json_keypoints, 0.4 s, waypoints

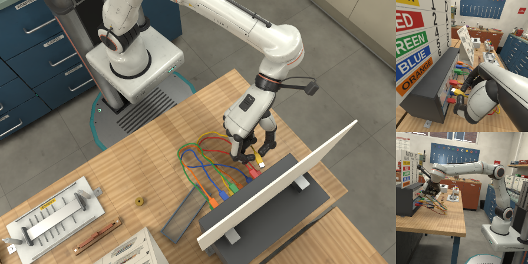R 726 -47 140, 47 -16 -87, -29 -96 2, 1, tips 27 50 154, 26 81 156, 9 64 89, -14 62 79, -32 59 72. Base. Camera 838 -335 955, -31 26 -91, 71 70 -4
{"arm": {"points": [669.4, -28.5, 244.3, 728.9, -36.9, 139.9, 722.8, -57.4, 140.2], "thumb": [27.4, 49.7, 154.1], "index": [25.7, 81.0, 156.4], "middle": [9.4, 63.9, 88.6], "ring": [-14.4, 61.9, 78.7], "little": [-31.6, 59.5, 71.8]}, "base": [0.0, 0.0, 0.000]}

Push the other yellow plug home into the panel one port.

{"arm": {"points": [679.3, -33.7, 246.1, 735.7, -40.0, 139.9, 731.7, -60.0, 141.0], "thumb": [25.4, 58.7, 151.1], "index": [27.7, 72.0, 152.4], "middle": [9.4, 64.5, 88.0], "ring": [-14.4, 60.9, 78.7], "little": [-30.7, 59.6, 71.8]}}
